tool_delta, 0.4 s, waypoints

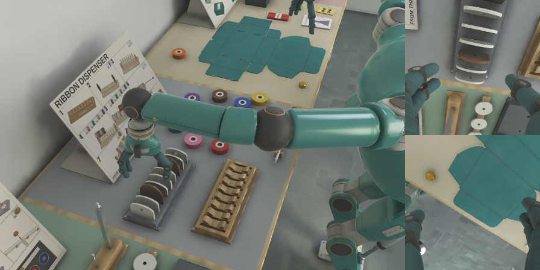R 367 767 1438, 0 100 -1, -29 1 96, 126, tips 0 -75 146, 12 74 147, -12 74 147. L -151 827 735, -1 100 0, 97 1 -24, 89, tips 0 54 146, 12 -53 147, -12 -53 147. Base. Camera 1750, 0 68 73, 100 1 0

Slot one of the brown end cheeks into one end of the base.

R500500500500500500500m500500500 L503502586500502499501t500500500i500500500m500500500
